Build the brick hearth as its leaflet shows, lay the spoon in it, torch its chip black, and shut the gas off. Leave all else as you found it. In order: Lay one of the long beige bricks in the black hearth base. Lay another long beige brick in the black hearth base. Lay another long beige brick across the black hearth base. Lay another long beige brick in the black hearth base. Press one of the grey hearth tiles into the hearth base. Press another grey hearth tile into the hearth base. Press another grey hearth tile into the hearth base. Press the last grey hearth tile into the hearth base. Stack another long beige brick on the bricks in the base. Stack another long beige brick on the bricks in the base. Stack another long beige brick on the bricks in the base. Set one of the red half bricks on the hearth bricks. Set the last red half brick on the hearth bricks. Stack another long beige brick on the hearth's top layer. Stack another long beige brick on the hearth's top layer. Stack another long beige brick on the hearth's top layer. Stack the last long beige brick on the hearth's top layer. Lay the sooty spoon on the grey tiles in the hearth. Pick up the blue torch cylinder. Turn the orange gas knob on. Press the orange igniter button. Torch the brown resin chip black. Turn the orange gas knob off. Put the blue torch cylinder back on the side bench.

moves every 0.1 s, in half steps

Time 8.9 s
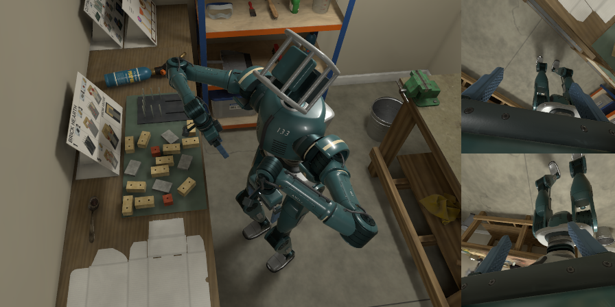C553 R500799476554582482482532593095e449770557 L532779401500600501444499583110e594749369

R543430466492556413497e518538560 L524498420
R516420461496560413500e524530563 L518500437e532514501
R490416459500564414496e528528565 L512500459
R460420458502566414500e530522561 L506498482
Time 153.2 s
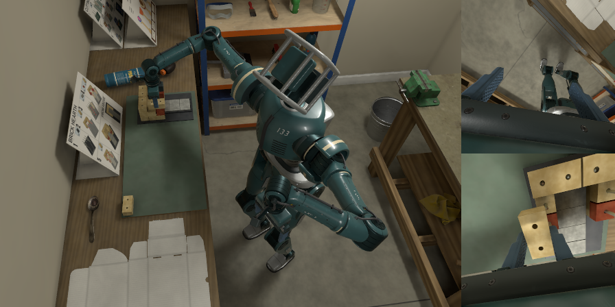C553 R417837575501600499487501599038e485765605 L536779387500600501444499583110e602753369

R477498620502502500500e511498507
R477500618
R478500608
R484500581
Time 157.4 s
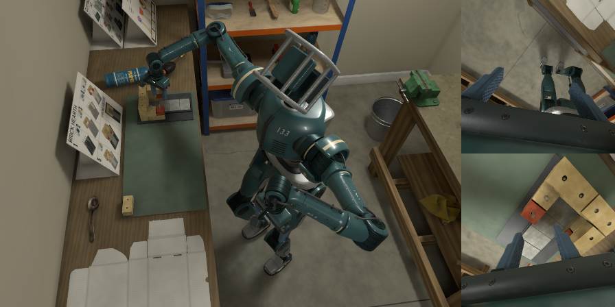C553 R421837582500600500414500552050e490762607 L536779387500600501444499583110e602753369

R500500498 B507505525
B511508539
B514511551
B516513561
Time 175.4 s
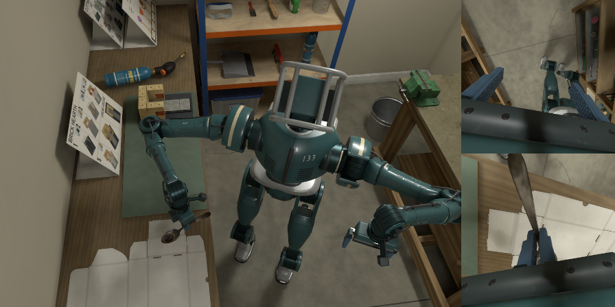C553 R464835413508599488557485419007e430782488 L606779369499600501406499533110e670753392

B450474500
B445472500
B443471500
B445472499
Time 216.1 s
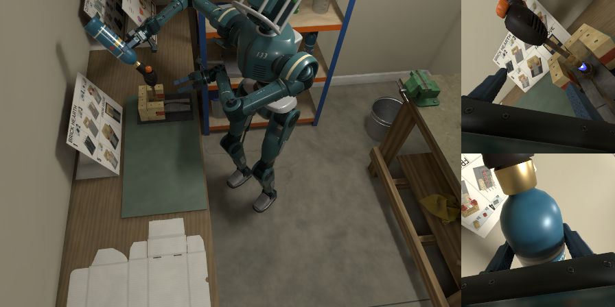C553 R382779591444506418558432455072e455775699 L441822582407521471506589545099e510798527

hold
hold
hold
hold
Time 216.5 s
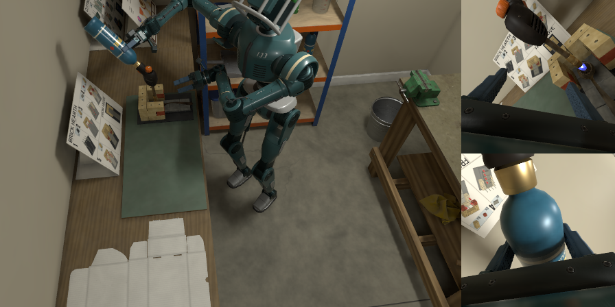C553 R382779591444506418558432456072e455775699 L441822582407521471506589545099e510798527

hold
hold
hold
hold
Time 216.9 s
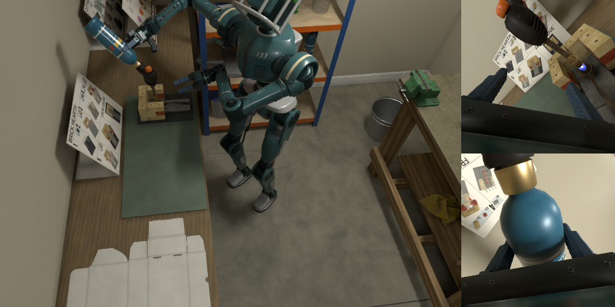C553 R382779591444506418558432455072e455775699 L441822582407521471506589545099e510798527

hold
hold
hold
hold
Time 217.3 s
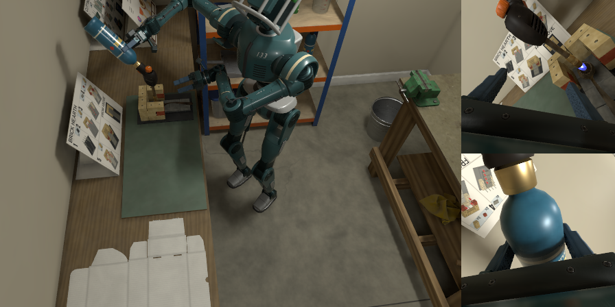C553 R382779591444506418558432455072e455775699 L441822582407521471506589545099e510798527

hold
hold
hold
hold
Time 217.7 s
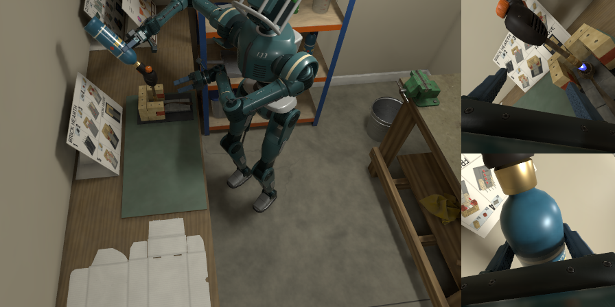C553 R382779591444506418558432456072e455775699 L441822582407521471506589545099e510798527

hold
hold
hold
hold
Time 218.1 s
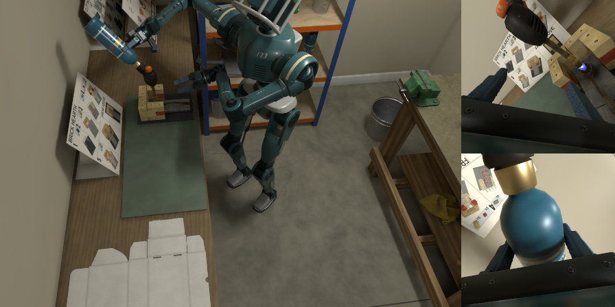C553 R382779591444506418558432455072e455775699 L441822582407521471506589545099e510798527

hold
hold
hold
hold
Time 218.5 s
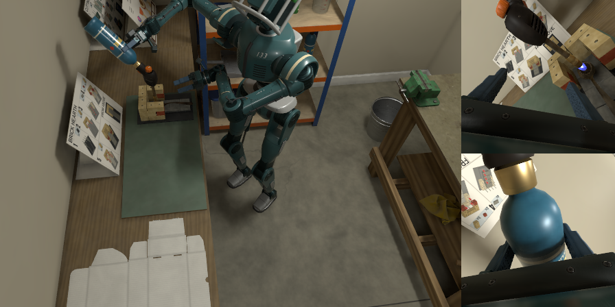C553 R382779591444506418558432456072e455775699 L441822582407521471506589545099e510798527

hold
hold
hold
hold
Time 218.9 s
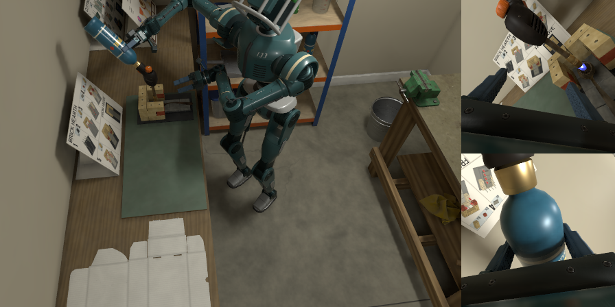C553 R382779591444506418558432456072e455775699 L441822582407521471506589545099e510798527

hold
hold
hold
hold
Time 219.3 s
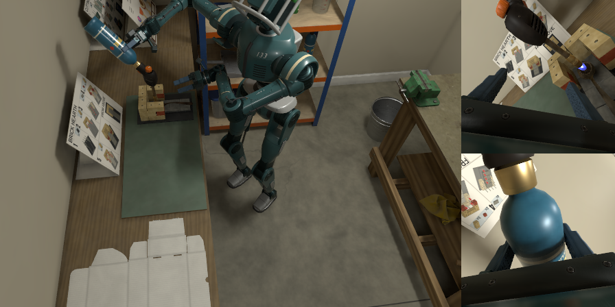C553 R382779591444506418558432456072e455775699 L441822582407521471506589545099e510798527

hold
hold
hold
hold
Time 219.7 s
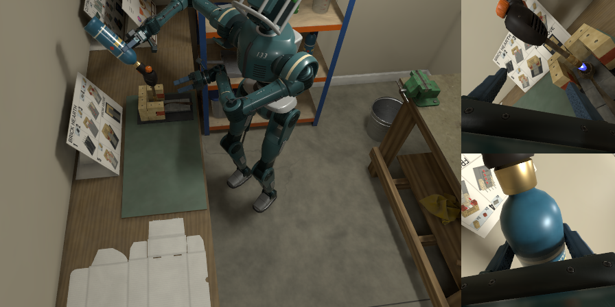C553 R382779591444506418558432456072e455775699 L441822582407521471506589545099e510798527

hold
hold
hold
hold
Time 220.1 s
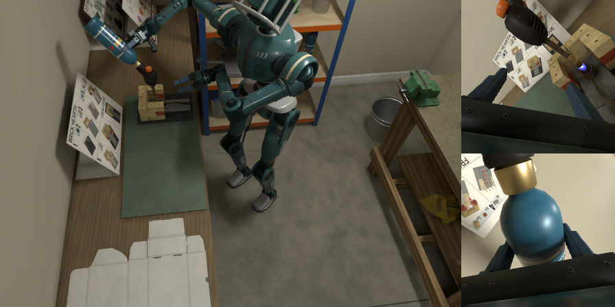C553 R382779591444506418558432456072e455775699 L441822582407521471506589545099e510798527

hold
hold
hold
hold
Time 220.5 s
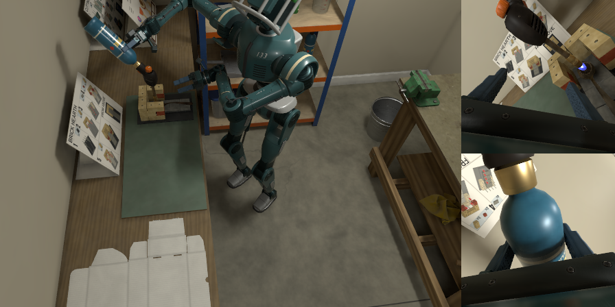C553 R382779591444506418558432455072e455775699 L441822582407521471506589545099e510798527

hold
hold
hold
hold
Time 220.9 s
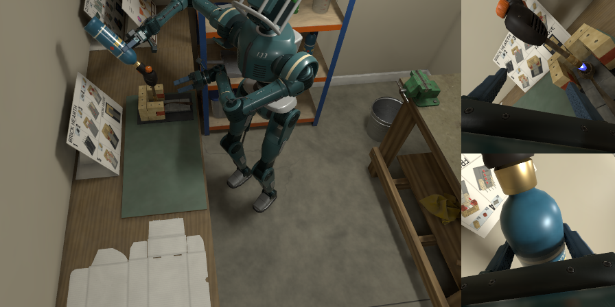C553 R382779591444506418558432455072e455775699 L441822582407521471506589545099e510798527

hold
hold
hold
hold
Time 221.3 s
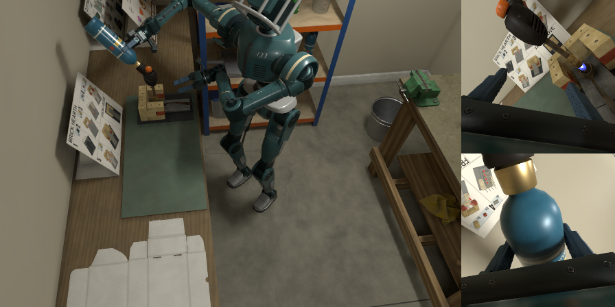C553 R382779591444506418558432456072e455775699 L441822582407521471506589545099e510798527

hold
hold
hold
hold
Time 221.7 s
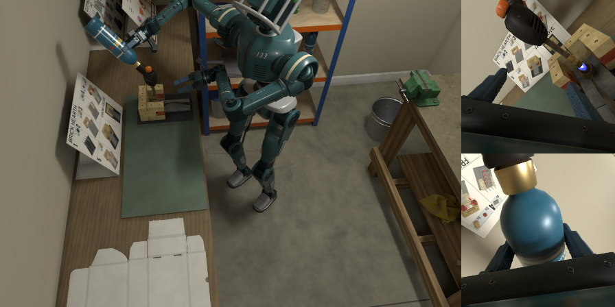C553 R382779591444506418558432455072e455775699 L441822582407521471506589545099e510798527

hold
hold
hold
hold
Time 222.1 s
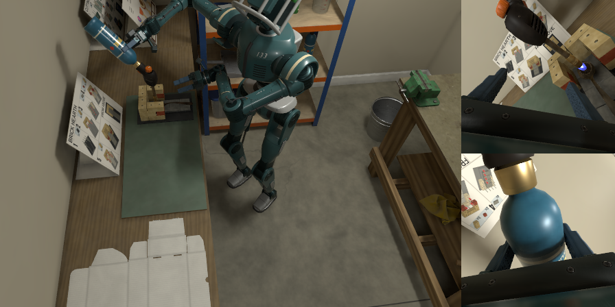C553 R382779591444506418558432456072e455775699 L441822582407521471506589545099e510798527

hold
hold
hold
hold
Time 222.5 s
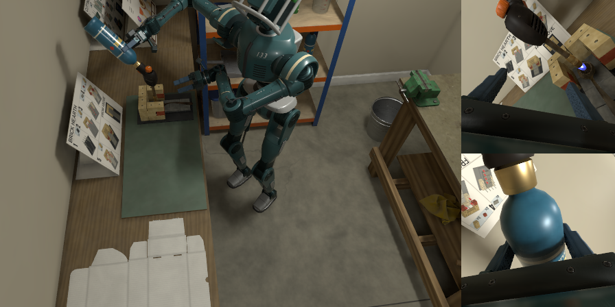C553 R382779591444506418558432456072e455775699 L441822582407521471506589545099e510798527

hold
hold
hold
hold
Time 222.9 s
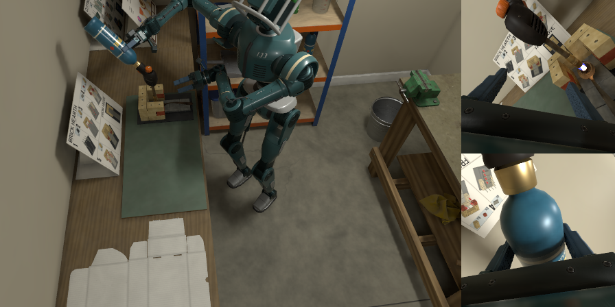C553 R382779591444506418558432455072e455775699 L441822582407521471506589545099e510798527

hold
hold
hold
hold
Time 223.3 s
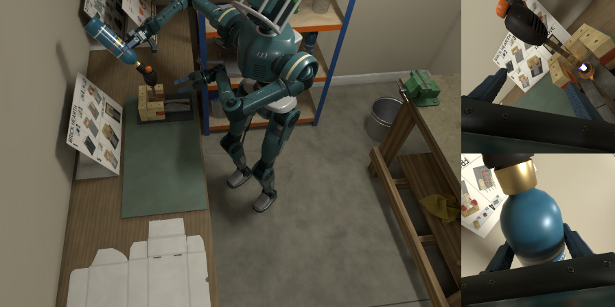C553 R382779591444506418558432456072e455775699 L441822582407521471506589545099e510798527

hold
hold
hold
hold
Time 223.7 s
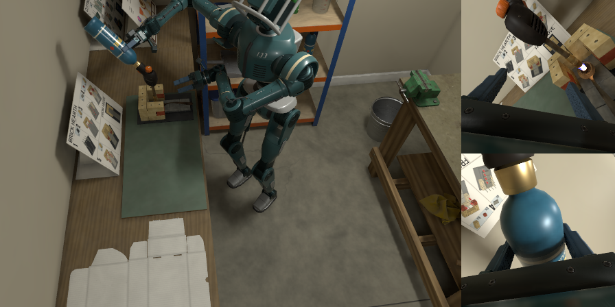C553 R382779591444506418558432455072e455775699 L441822582407521471506589545099e510798527

hold
hold
hold
hold
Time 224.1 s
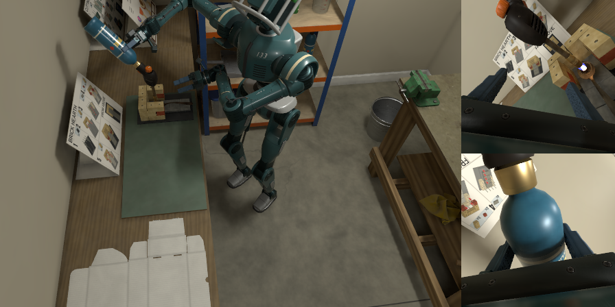C553 R382779591444506418558432456072e455775699 L441822582407521471506589545099e510798527

hold
hold
hold
hold
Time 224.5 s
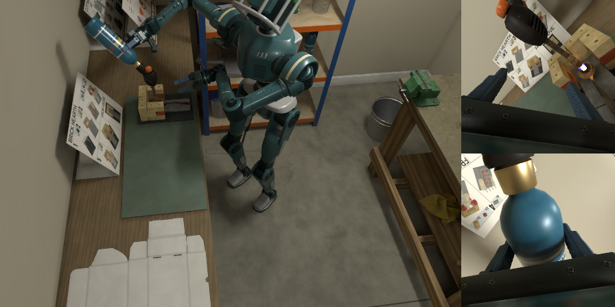C553 R382779591444506418558432456072e455775699 L441822582407521471506589545099e510798527

hold
hold
hold
hold
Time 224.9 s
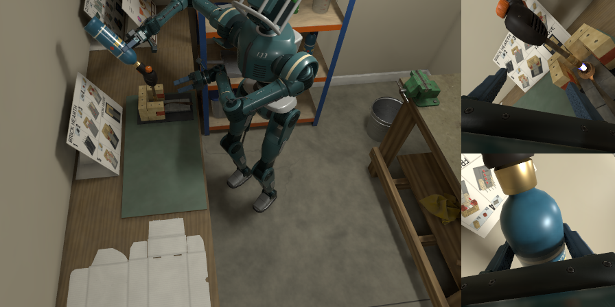C553 R382779591444506418558432455072e455775699 L441822582407521471506589545099e510798527

hold
hold
hold
hold
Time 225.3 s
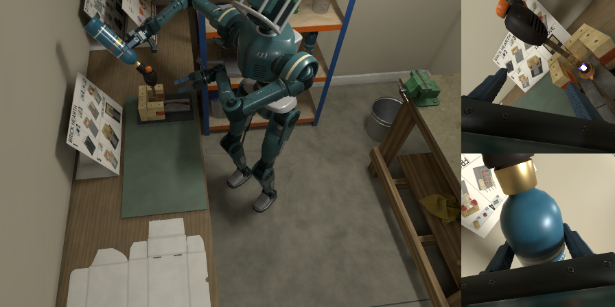C553 R382779591444506418558432456072e455775699 L441822582407521471506589545099e510798527

hold
hold
hold
hold
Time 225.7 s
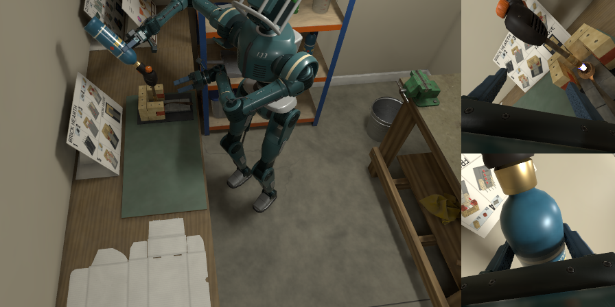C553 R382779591444506418558432456072e455775699 L441822582407521471506589545099e510798527

hold
hold
hold
hold
